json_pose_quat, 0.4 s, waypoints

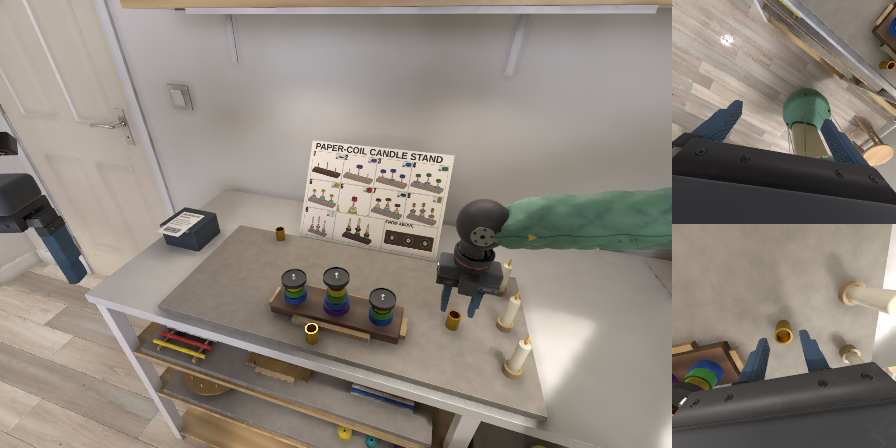R 591 -275 77, 0 0 -100, -34 -94 0, 43. L 446 363 327, 0 0 -100, 0 -100 0, 110. Camera 148 -2 585, 83 -3 -55, -4 -100 0
{"right": {"position": [0.591, -0.275, 0.077], "rotation": [0.001, 0.985, -0.172, -0.002], "gripper": 0.043}, "left": {"position": [0.446, 0.363, 0.327], "rotation": [0.001, 1.000, 0.000, 0.000], "gripper": 0.110}}

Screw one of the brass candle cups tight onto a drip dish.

{"right": {"position": [0.592, -0.275, 0.045], "rotation": [0.000, 0.985, -0.172, -0.002]}, "left": {"position": [0.447, 0.363, 0.327]}}
